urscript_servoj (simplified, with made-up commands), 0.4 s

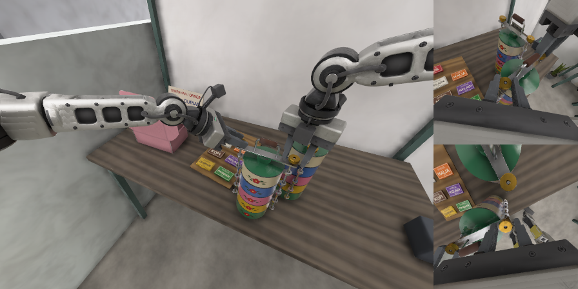R joints -51 139 47 112 -67 68 97, 408 -198 303, 0 0 -100, -66 -75 0, 34. L joints 89 31 -99 99 -77 27 -18, 473 -68 304, 18 -80 -58, -98 -22 0, 24. Torso joints 484. Base. Head 0 42. Camera 124 0 603, 74 0 -67, 0 -100 0
right: servoj([-0.8842, 2.4202, 0.8243, 1.9580, -1.1754, 1.1803, 1.6857])
right: rq_move(175)
left: servoj([1.5576, 0.5332, -1.7270, 1.7363, -1.3477, 0.4750, -0.3130])
left: rq_move(199)
set_torso([0.484])
set_base([0.000, 0.000, 0.0000])
set_head([-0.0012, 0.7343])

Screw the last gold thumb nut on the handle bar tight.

right: servoj([-0.9476, 2.3803, 0.9092, 1.9569, -1.2248, 1.2371, 0.8580])
left: servoj([1.5562, 0.5333, -1.7254, 1.7365, -1.3456, 0.4748, -0.3164])
left: rq_move(205)
set_base([0.000, 0.000, 0.0002])
set_head([-0.0042, 0.7343])
